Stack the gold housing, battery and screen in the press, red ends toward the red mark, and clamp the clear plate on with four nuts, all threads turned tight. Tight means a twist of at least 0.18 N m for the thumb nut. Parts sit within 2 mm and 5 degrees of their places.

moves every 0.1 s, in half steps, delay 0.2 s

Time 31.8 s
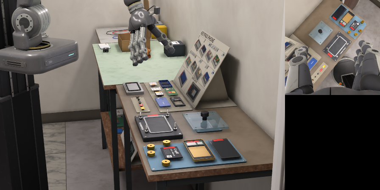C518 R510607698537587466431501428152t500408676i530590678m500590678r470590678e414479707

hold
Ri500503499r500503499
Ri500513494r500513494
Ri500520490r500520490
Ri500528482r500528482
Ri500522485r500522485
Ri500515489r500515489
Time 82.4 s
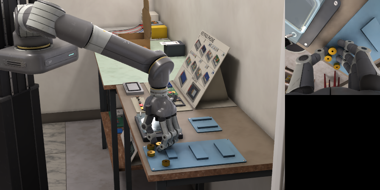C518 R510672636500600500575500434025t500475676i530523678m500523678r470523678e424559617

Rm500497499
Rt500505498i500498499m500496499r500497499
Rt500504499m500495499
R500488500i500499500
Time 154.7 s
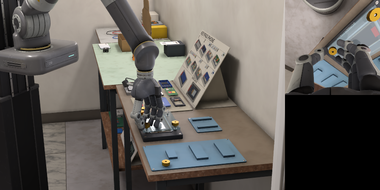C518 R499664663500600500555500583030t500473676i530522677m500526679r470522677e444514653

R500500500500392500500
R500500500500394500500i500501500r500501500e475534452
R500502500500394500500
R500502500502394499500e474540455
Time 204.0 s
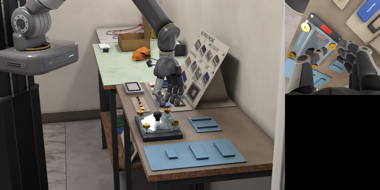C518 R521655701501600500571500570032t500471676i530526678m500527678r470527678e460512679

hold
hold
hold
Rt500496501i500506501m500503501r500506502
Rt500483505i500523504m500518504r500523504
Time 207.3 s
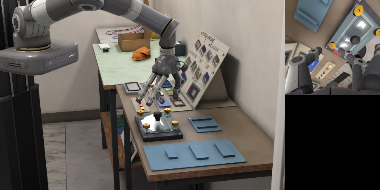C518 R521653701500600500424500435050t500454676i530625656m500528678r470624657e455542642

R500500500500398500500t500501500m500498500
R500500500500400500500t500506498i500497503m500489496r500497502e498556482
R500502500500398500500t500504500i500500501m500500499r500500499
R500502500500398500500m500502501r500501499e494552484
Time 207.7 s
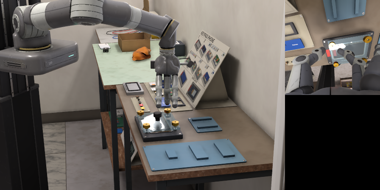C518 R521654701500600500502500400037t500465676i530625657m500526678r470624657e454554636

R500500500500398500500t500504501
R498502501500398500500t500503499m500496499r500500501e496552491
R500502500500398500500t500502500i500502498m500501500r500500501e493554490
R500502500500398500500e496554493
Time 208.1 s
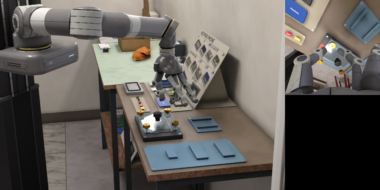C518 R521654701500600500573500431032t500470676i530623659m500525678r470625656e453565633

R500500500500398500500e495552496
R500500500500398500500r500501499e497548499
R500502500498398501500e499552503
R498502501498398501500
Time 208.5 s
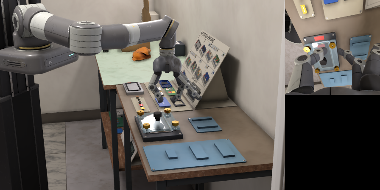C518 R521654701500600501600500503031t500471676i530623659m500525678r470623659e452577631

R501500502500398500500e495550503
R500500500500398500500
R500502500499398498500e497550509
R500504500499414498500
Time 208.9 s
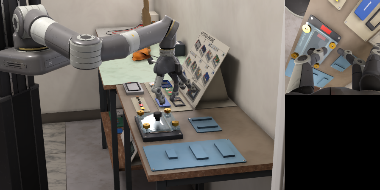C518 R521654701500600501568500573031t500472676i530623659m500526678r470623659e451589632

R500510500498442501500e498536508
R500514500498462501500e497532507
R501514502500468500500e497554517
R500518500500478500500e491572523
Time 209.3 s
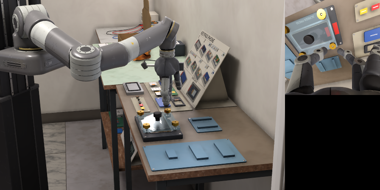C518 R521656701500600500518500598031t500472676i530623659m500526678r470623659e450598634

R500518500e494548516
R500510500
hold
hold
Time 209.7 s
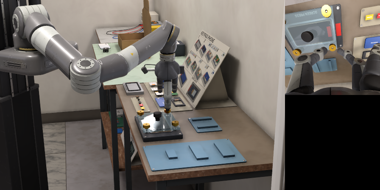C518 R521659701500600501505499600031t500472676i530623659m500526678r470623659e449610637

hold
R500500500500508500500
R500502500500516500500
R499504498500524500500
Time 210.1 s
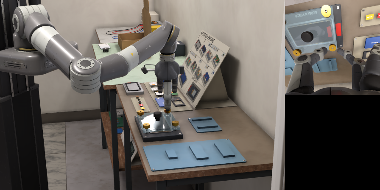C518 R521659702500600500506500600031t500472676i530623659m500526678r470623659e449610637

R499504498500528500500e498494497
R500504500500530500500
R499504503500530500500
R500504500500530500500
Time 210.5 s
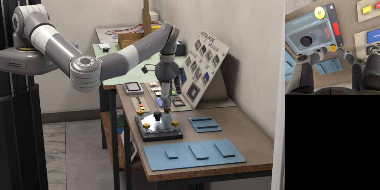C518 R521660701500600500522500598031t500472676i530623659m500526678r470623659e449608636

R500504500500530500500e499494496
R499506498500528500500
R498510501500524500500
R500514500500516500500
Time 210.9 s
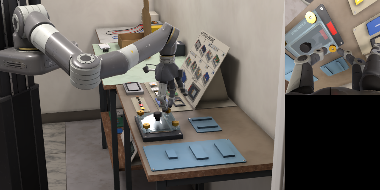C518 R521661701500600500546500589031t500472676i530623659m500526678r470623659e449606636

R500516500
R500512500e495518503
hold
hold
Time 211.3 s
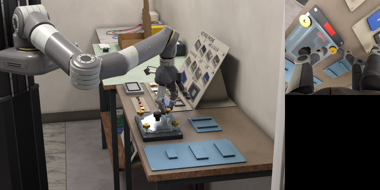C518 R521664701500600500555500584031t500472676i530623659m500526678r470623659e449606635

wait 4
Rt500505500i500502498m500495500
hold
Rt500505500
Rt500505500m500501500
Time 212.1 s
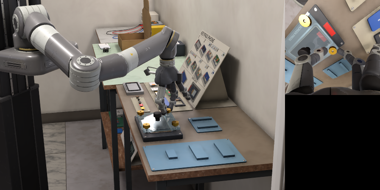C518 R521664701500600500555500584027t500473676i530622659m500524678r470623659e449608636

Rt500501500m500498500
Rt500509496i500501499m500483494r500499500
Rt500518492i500497502m500469486r500496503
Rt500525488i500493505m500460479r500493506
Ri500492506m500462480r500493505
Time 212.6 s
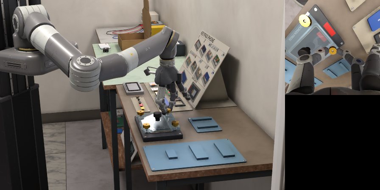C518 R521664701500600500555500584022t500477676i530622660m500522678r470622659e449608636

Ri500495504r500495504
R500498500500502500500i500498501r500495503
R500498500500504500500r500494504
R500498500500514500500i500499500
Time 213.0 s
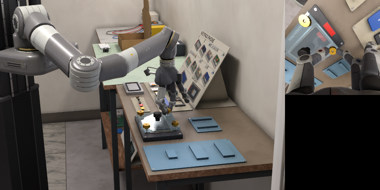C518 R521665701500600500555500584019t500478675i530609670m500521677r470612668e449608636

R500498500500532500500i500495503r500494503
R498498501500542500500i500493504e505480497
R498498501500544500500i500493504r500496502
R500498500500546500500r500494503e505480497
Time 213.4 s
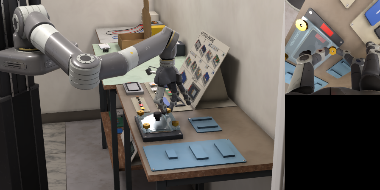C518 R521665701500600500568500573019t500478675i530606671m500521677r470604672e449606635

R500498500500546500500i500496502r500494503
R500498500500546500500e505480497
R500498500500546500500i500497501r500496501
R500498500500546500500e502484496
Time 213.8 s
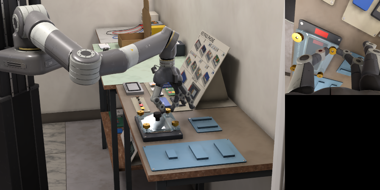C518 R521665701500600500589500546019t500478675i530600674m500521677r470598675e449602634

R500498500500546500500i500497501r500498501
R500498500500546500500
R499498503500546500500e502480496
R501498502500536500500i500498501
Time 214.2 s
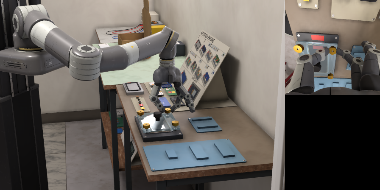C518 R521665701500600500599500513019t500478675i530597675m500521677r470595676e450598633

R500498500
hold
hold
R500498500500504500500
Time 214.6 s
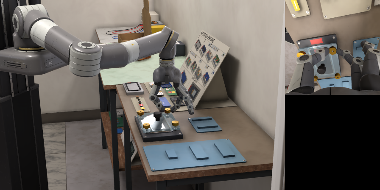C518 R521665702500600500600500494019t500478675i530595676m500521677r470595676e450595633

Rt500518493m500470487
Rt500506498m500489497
Rt500499500m500501500
Rt500498500m500502500
Rt500498500m500503500
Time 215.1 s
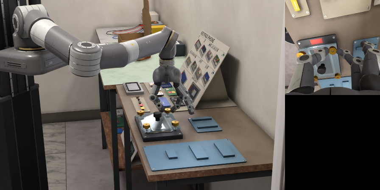C518 R521664702500600500600500493021t500477675i530595676m500521678r470595676e450595633

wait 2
Rt500499499
hold
R500498500
R500496500t500499501i500511494r500511494
R500488500t500499501i500519490m500501500r500518490
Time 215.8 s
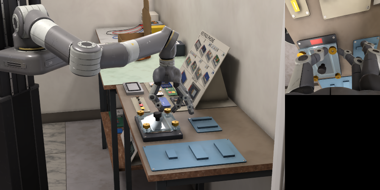C518 R521664702500600500600500492027t500474675i530595676m500525678r470595676e450595633

R500478500t500498501i500520488r500520488
R501460490500502500500i500516489r500518488e501472494
R502450474500504500500i500507495r500513490e491468487
R508466444500512500500i500507495r500509493e481478482
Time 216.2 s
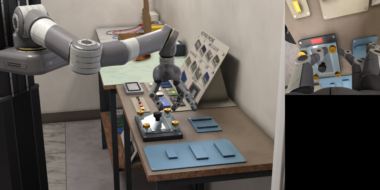C518 R521662702500600500600500492029t500473675i530613667m500525678r470610668e451592632

R513488419501518502500e466492475
R514500406501520502500i500505495e461502473
R515500403500520500500i500505496r500501499e462500475
R513502407500520500500e468502481
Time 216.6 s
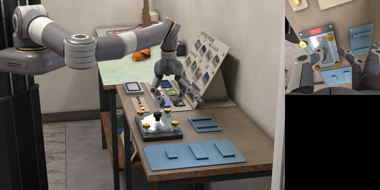C518 R523655690500600500599500484030t500472676i530619662m500526678r470624658e446588628

R513508415498518501500e470508484
R509530446497512499500i500505496e485524496
R503548476
R499542496
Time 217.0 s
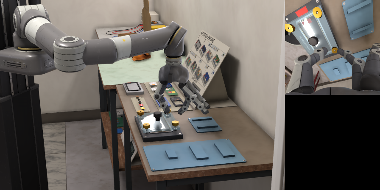C518 R526655670500600501595500469030t500472676i530621660m500526678r470625657e439589624

R498528501500500500500
R501514502
R501504502
hold
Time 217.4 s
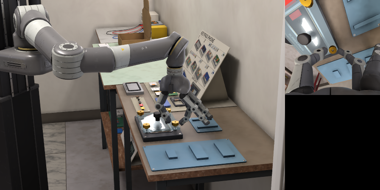C518 R526664667500600500594500467030t500472676i530625657m500526678r470625657e438594624

hold
hold
hold
hold
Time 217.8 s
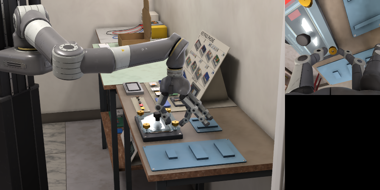C518 R526664667500600500594500467030t500472676i530625657m500526678r470625657e438595624

R500500500500502500500t500504500m500495500
hold
R500500500500502500500t500504500m500495500
R500500500500504500500t500504501m500500499
R500500500500504500500t500500501m500498499
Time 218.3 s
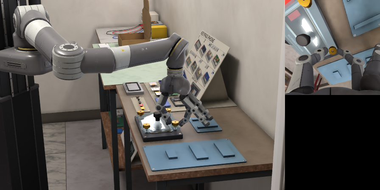C518 R526664667500600500594500466024t500475676i530625657m500523678r470625657e438595624

R500500500500508500500t500509497i500497503m500483494r500497503
R500500500500522500500t500518492i500493506m500469487r500493506e499496498
R500500500500536500500t500525488i500493506m500460480r500493506
R500498500500542500500i500492506m500462480r500492506
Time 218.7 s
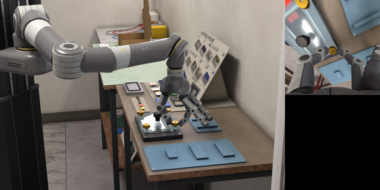C518 R526664667500600500593500462022t500476676i530625657m500522678r470624657e438594624

R500498500500544500500t500525489i500492506m500461480r500492506e501484497
R500498500500544500500i500492506r500492506
R500498500500544500500i500492505r500492505
R500498500500544500500i500492505r500492505e502486499
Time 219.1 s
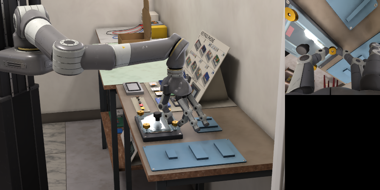C518 R526665667500600500574500433019t500478675i530614666m500520677r470614666e438591624

R500498500500544500500i500492505r500492505
R500498500500546500500i500492505r500492505
R500498500500546500500e502484499
R500498500500544500500
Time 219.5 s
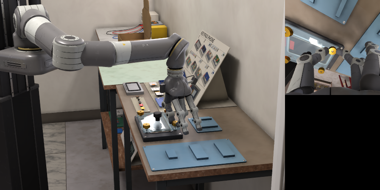C518 R527665667500600500548500412019t500478675i530605672m500520677r470605672e439587623

R500498500502542499500
R500498500500526500500
R500498500500510500500
hold
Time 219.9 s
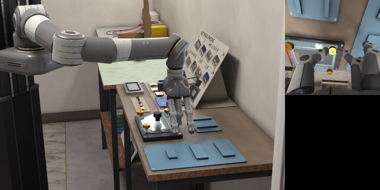C518 R526665667500600500519500402019t500478675i530600675m500520678r470600675e439583623

hold
Rt500513495m500479492
Rt500499500m500499500
Rt500498500m500501500
R500498500t500498500m500502500
Rt500497500m500503500
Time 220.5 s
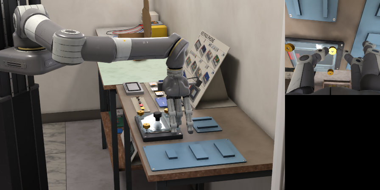C518 R527664667500600500518500402022t500476676i530600675m500522678r470600675e439583623

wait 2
Ri500510494r500510494
Rt500499500i500514491m500501500r500517489
Ri500515490r500518487
R500494500i500513490r500515489
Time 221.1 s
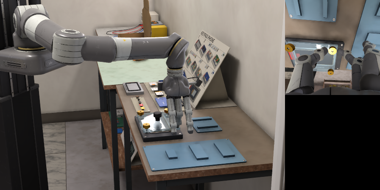C518 R527664667500600500517500401028t500473676i530600675m500525678r470600675e439582623

R500482500i500512491r500510492
R492466498i500509493r500506495e491484494
R479452497r500502498
R453456495i500502498r500502498
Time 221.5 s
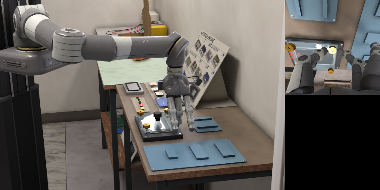C518 R527662667500600500517500401030t500472676i530619662m500526678r470622659e439581623

R425476488r500504497e436476469
R405496484e419494465
R401504485i500503497r500502498e414500469
R420518489r500501499
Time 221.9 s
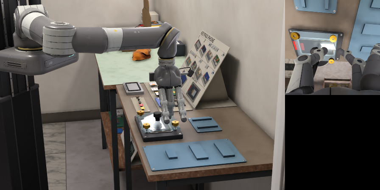C518 R517654666501600499517499401030t500472676i530623659m500526678r470622659e430575618

R453542495
R482550498e486534497
R494540499e498530501
R499522498e501518502
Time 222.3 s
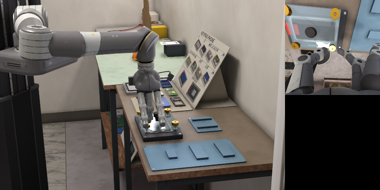C518 R500657663501600500517499401030t500472676i530622659m500526678r470625657e415577613

R500508500
hold
hold
hold
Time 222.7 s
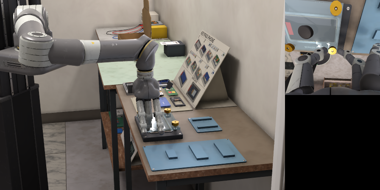C518 R499664663500600500517500401030t500472676i530622659m500526678r470625657e415582613

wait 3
Rt500505500i500503498m500494500
hold
hold
Rt500501500m500499499
R500500500500504500500t500509497i500498502m500484494r500497503
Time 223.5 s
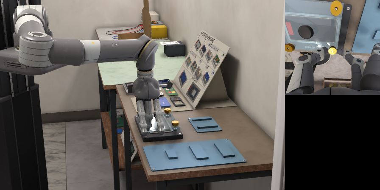C518 R499664663500600500517500401024t500475676i530623658m500523679r470625657e415582613

R500500500500508500500t500518492i500493506m500470486r500493506
R500498500500520500500t500526488m500460479
R501498502500534500500i500492506m500462480r500492506e502486499
R501498502500542500500i500492506r500492506
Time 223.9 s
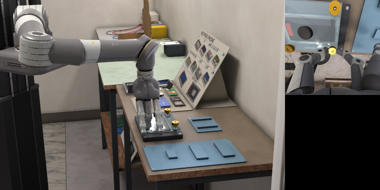C518 R499664663500600500514500401020t500477675i530622659m500520678r470622659e415581613

R501498502500542500500i500492506r500492506
R501498502500542500500i500492505r500492505e506484501
R500496500502542499500i500492505m500462480r500492505
R500498500502542499500i500492505r500492505
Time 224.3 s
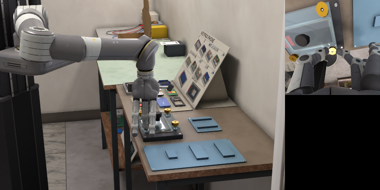C518 R499665663500600499485499401019t500478675i530613666m500520677r470613667e416577613

R500498500500542500500i500492505r500492505e503480501
R501496502500544500500i500492504r500492504
R500498500500544500500e507482503
R500498500500542500500
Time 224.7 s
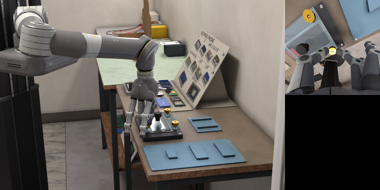C518 R499665663500600500455500411019t500478675i530603672m500520678r470603672e417574614

R500498500502540499500i500496501r500496501
R500498500502526499500
hold
hold
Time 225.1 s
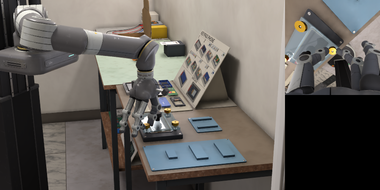C518 R499665663500600500430500429019t500478675i530597675m500520678r470597675e418569614

hold
hold
R501496502
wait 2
Rt500519493m500470487
Rt500506498m500489497
R500496500t500499500m500501500
Rt500498500m500502500e497502499
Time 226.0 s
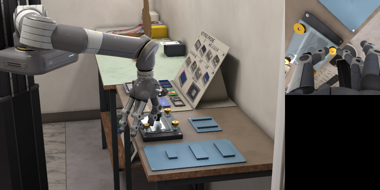C518 R499664663500600500428500431020t500477675i530594676m500521678r470594676e418569614

Rt500497499m500502499
Rm500501499
Rt500498500i500504498m500502500r500504498
Rt500499500m500502500
